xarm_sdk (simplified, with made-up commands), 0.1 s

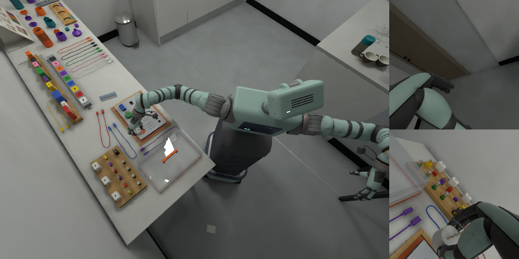R 225 -631 117, 0 0 -100, 85 -53 0, 30, tips 13 15 104, 20 58 105, 4 58 105. L 351 370 306, 0 0 -100, -100 0 0, 81, tips 13 10 103, 18 -89 104, 3 -90 105. Base. Camera 591 -296 1019, -44 -3 -90, -18 98 6
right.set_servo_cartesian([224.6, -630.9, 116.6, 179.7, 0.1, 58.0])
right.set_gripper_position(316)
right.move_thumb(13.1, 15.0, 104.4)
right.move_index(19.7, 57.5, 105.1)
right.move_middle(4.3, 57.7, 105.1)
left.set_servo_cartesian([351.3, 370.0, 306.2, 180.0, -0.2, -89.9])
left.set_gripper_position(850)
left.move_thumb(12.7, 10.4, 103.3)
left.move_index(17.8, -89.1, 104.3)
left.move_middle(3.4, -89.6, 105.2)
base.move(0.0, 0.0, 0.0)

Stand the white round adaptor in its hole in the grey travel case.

right.set_servo_cartesian([190.6, -639.4, 87.1, 180.2, 0.4, 61.5])
right.set_gripper_position(158)
right.move_thumb(14.4, 42.1, 96.4)
right.move_index(18.2, 44.7, 101.1)
right.move_middle(4.3, 44.2, 99.4)
left.set_servo_cartesian([350.9, 370.0, 306.1, 180.0, -0.2, -89.9])
base.move(0.0, 0.1, 0.0)
